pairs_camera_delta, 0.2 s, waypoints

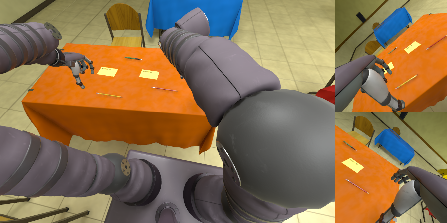R 75 -208 627, 0 51 86, 19 -84 51, 114, tips 15 -24 137, 21 109 141, 4 109 141, -13 110 136, -28 111 118. L -372 -156 643, 0 52 85, -19 84 -51, 52, tips 15 7 140, 15 -85 139, 7 -35 80, -9 -32 70, -22 -32 63. Camera 696, 0 -52 -86

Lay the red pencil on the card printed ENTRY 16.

R: position x=+44 y=+12 z=-15 rotation rx=-0.1 ry=+0.1 rz=+0.0 | L: position x=+59 y=-7 z=+28 rotation rx=+0.2 ry=+0.0 rz=+0.0 grip=-12 thumb thumb_x=+0 thumb_y=-8 thumb_z=-4 index index_x=+0 index_y=+12 index_z=-16 middle middle_x=+0 middle_y=+0 middle_z=+0 ring ring_x=+0 ring_y=+0 ring_z=+0 little little_x=+0 little_y=+0 little_z=+0
